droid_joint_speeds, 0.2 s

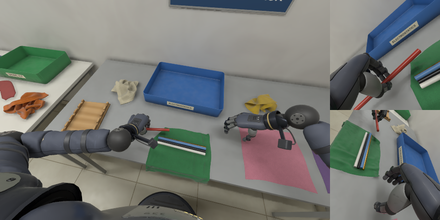R joints 21 59 -27 113 83 -69 -35, 442 -241 122, 0 0 -100, 38 92 0, 60, tips 15 9 124, 21 84 125, 4 84 125, -13 84 121, -28 87 109. L joints 35 55 -75 136 -1 -76 78, 423 157 89, 22 -2 -97, -97 9 -22, 8, tips 16 -34 124, 21 -58 125, 4 -56 125, -13 -52 122, -28 -54 109. Torso joints 787. Base. Head 10 52. Camera 124 13 641, 60 11 -79, 17 -98 0

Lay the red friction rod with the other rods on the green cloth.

[0.00, 0.00, 0.00, 0.00, 0.00, 0.00, 0.00, 0.38, 0.000, 0.000, 0.000, 0.000, 0.000, 0.000, 0.000, 0.000, 0.000, 0.000, 0.000, 0.000, 0.000, 0.000, 0.000, -0.06, -0.66, -0.27, 0.00, -0.49, -0.62, 0.06, 1.00, 0.000, 0.000, 0.000, 0.000, 0.000, 0.000, 0.000, 0.000, 0.000, 0.000, 0.000, 0.000, 0.000, 0.000, 0.000, 0.001, 0.000, 0.000, 0.00, 0.00, 0.00]
